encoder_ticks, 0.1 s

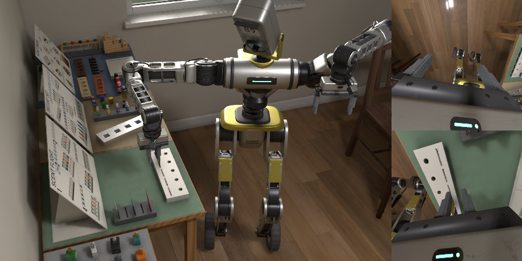R joints 106 93 -111 118 -93 87 5, 322 -418 937, -1 0 -100, 34 -94 0, 24. L joints -16 136 44 111 138 -90 45, 337 222 1190, 0 0 -100, 0 -100 0, 110. Torso joints 419. Base. Camera 1580 -228 2015, -80 -2 -60, -3 100 0
3257,3108,785,3386,992,3033,2106,24,1868,3599,2545,3308,3618,1026,2566,110,419,0,0,2048

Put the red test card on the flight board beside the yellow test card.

3234,2997,792,3264,1021,2999,2089,24,1868,3599,2545,3308,3618,1025,2565,110,419,0,0,2048
